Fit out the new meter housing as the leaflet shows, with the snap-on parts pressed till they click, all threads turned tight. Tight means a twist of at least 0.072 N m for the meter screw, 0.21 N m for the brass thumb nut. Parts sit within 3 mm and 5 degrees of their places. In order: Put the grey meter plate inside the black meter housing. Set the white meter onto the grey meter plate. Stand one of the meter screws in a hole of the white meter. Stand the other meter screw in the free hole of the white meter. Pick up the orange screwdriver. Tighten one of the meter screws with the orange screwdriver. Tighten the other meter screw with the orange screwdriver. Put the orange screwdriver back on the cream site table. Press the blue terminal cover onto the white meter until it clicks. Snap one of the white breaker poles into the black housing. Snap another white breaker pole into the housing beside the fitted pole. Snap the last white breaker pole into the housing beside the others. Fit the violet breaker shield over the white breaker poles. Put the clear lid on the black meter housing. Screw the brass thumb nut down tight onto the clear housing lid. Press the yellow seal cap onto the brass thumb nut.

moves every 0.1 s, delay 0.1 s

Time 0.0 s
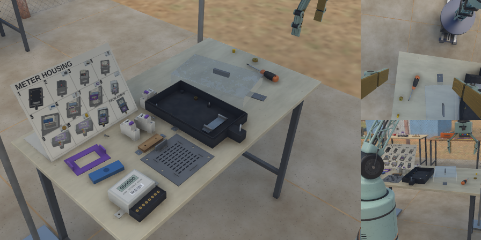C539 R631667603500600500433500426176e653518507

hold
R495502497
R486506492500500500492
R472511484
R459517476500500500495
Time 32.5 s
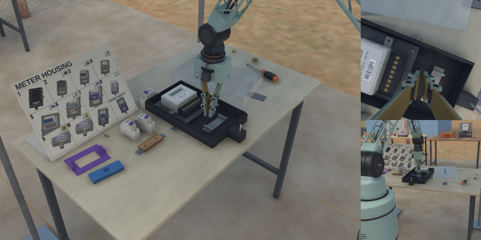C539 R533729552498600498587501450007e584549505

R512490514485506510500
R514494517481508513500
R515497519479509515500
R516497520478509516500
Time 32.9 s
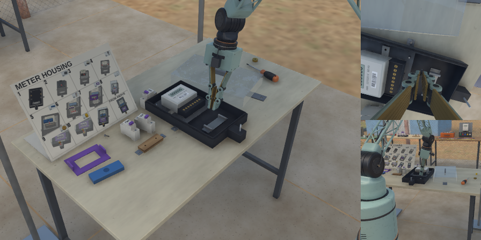C539 R539726558482595476581501441007e597552520

R514497518480509515500
R511497516484507513500
R508498511490505509500
R507500508495503505500
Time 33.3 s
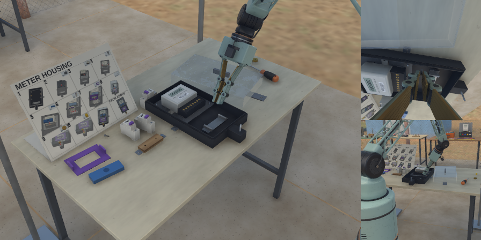C539 R544725564463584459574500433007e609561535

R506501506498501502500
R505500506500500500500
R504499504503500497500
R502498501508500493500
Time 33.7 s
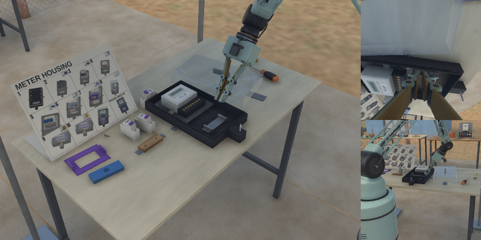C539 R546725566463583459574500432007e611561536

R500498499512500489500
R500497499514500487500
R500497500515500486500
R500497500515500486500
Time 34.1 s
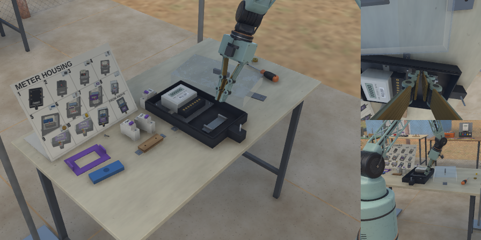C539 R546724566475593473574500432007e607554528

R499497500514500486500
R500498500514500486500
R500498501513499488500
R500498501510499490500
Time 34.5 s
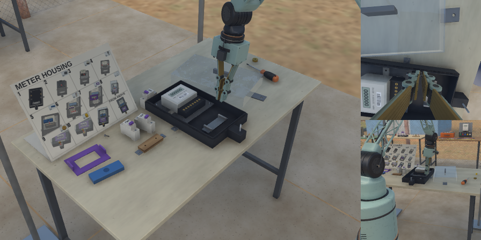C539 R546723566492599492573500432007e599547516

R501500501506500493500
hold
R500500500502500499500
hold
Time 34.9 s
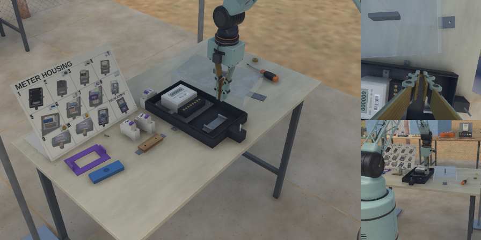C539 R546723566500600500574500432007e594546510

R500500500
R500500501499500500507
R500500500
hold
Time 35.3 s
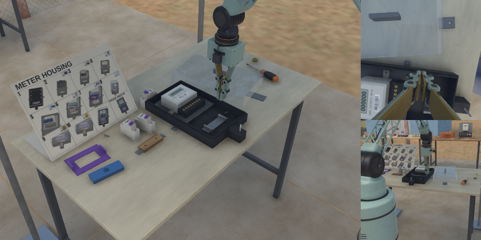C539 R546723567500600500574500432002e594546510

hold
hold
hold
hold
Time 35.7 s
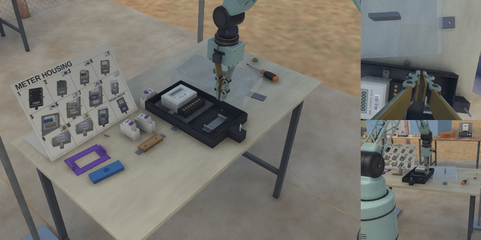C539 R546723566500600500574500432004e594546510

hold
hold
hold
hold
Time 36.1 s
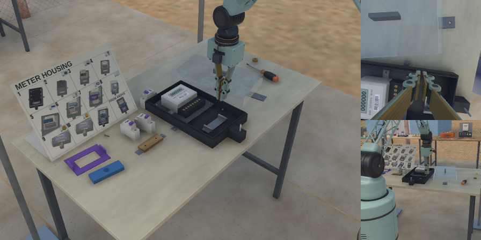C539 R546723566500600500574500432004e594546510

hold
hold
hold
R500495500500502500500
R500491500500505500504
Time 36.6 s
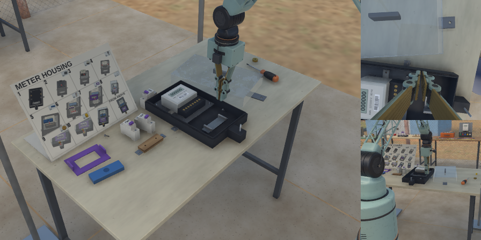C539 R546723566500600500573500432004e594545510

R500492499500512500500
R500497498500520500505
R500500498500528500500
R500500498500533500503
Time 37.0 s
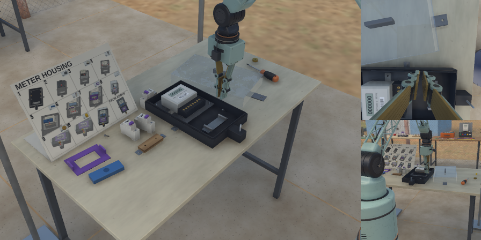C539 R546720566500600500561500421009e595544509

R500500498500534500500
R500500497500535500500
R500500497500535500500
R500500498499535500505
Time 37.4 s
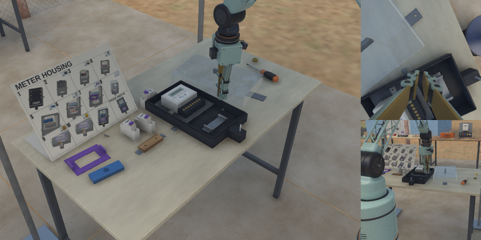C539 R546720565499600500516500401012e595544508

R501500498499535500500
R501500498500535500500
R500500497500535500500
R500500497500535499504
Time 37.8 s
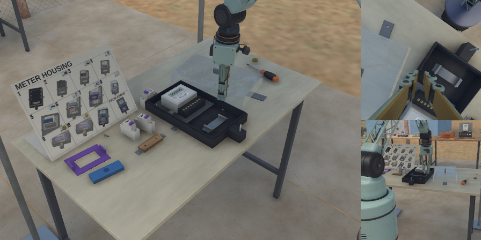C539 R546720564499600500465500406017e595543508

R501500497500535499500
R500500497500535500503
R501500497500535500500
R501501498499535500500
